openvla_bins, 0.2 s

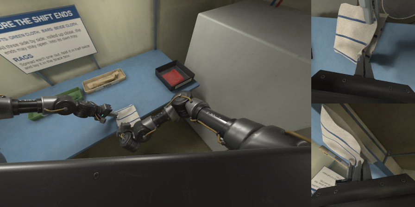R -221 151 671, -49 -17 85, -13 98 12, 3. L -281 78 721, 46 23 86, -73 65 21, 2. Base. Head -3 57. Camera 671, 0 -54 -84

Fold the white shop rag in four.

129 130 127 127 126 126 0 127 131 126 128 126 125 1 128 128 128 128 128
